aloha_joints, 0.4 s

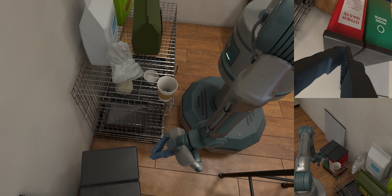R joints -59 78 101 45 -45 -1, 433 428 452, 69 17 -71, -24 97 0, 0. Torso joints 33. Camera 467 626 1190, 2 -53 -85, -99 -11 4
[-1.029, 1.363, 1.768, 0.793, -0.779, -0.013, 0.00, 0.033]

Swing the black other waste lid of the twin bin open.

[-1.039, 1.382, 1.738, 0.824, -0.776, -0.016, 0.00, 0.033]
